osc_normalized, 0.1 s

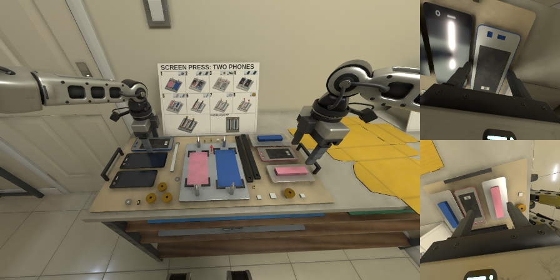R 411 -291 926, 0 0 -100, -100 -1 0, 72. L 548 216 850, 0 0 -100, 100 1 0, 80. Base. Camera 124 -3 1230, 75 -2 -66, -3 -100 0

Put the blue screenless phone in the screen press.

[0.000, 0.000, 0.000, 0.000, 0.000, 0.000, -0.31, 0.000, 0.000, 0.000, 0.000, 0.000, 0.000, -0.27, 0.000, 0.000, 0.000]
